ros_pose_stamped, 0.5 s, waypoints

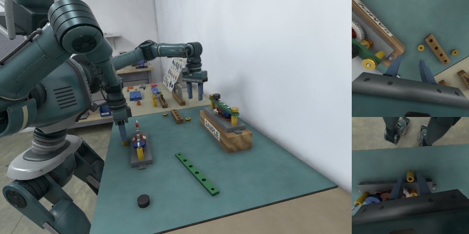R 245 43 43, 0 0 -100, -53 85 0, 34. L 519 272 127, 0 0 -100, -84 55 0, 48. Base. Camera 593 -595 384, -18 91 -37, 98 16 -8
right_pose: {position: {x: 0.2448, y: 0.0425, z: 0.0434}, orientation: {x: 0.275, y: -0.961, z: -0.001, w: 0.000}}
right_gripper: {position: 0.0338}
left_pose: {position: {x: 0.5187, y: 0.2719, z: 0.1270}, orientation: {x: 0.476, y: -0.879, z: -0.001, w: 0.001}}
left_gripper: {position: 0.0477}
base: {forward: 0.0000, left: 0.0000, turn_left: 0.000}

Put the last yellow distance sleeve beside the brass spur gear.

right_pose: {position: {x: 0.2447, y: 0.0424, z: 0.0291}, orientation: {x: 0.275, y: -0.961, z: -0.001, w: 0.000}}
right_gripper: {position: 0.0000}
left_pose: {position: {x: 0.5184, y: 0.2720, z: 0.1272}, orientation: {x: 0.476, y: -0.879, z: -0.001, w: 0.001}}
